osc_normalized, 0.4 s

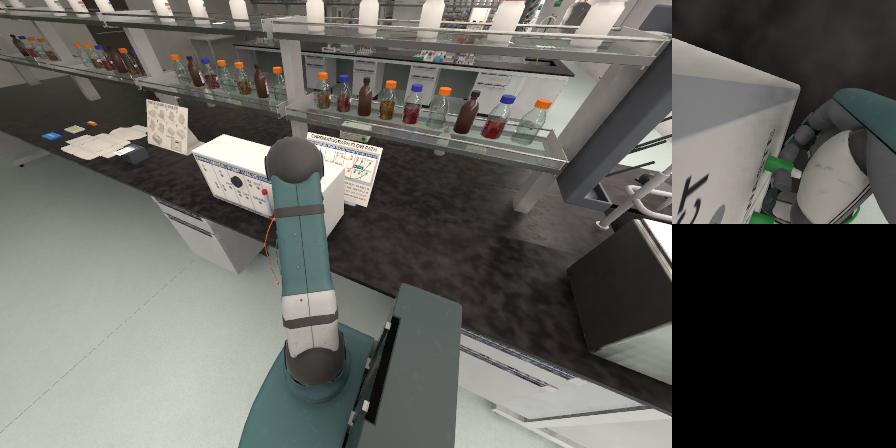R 364 -468 904, 71 -53 -46, -52 5 -85, 0, tips 16 35 106, 18 57 108, 7 45 63. Base. Head -66 46. Camera -26 102 1595, 29 -64 -72, -91 -41 0

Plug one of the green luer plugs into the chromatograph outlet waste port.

[-0.004, 0.023, 0.001, 0.003, 0.000, 0.006, 1.00, -0.014, -0.053, 0.034, -0.010, 0.044, 0.038, 0.000, 0.000, 0.000, 0.000, 0.000, 0.000, 0.000, 0.000]
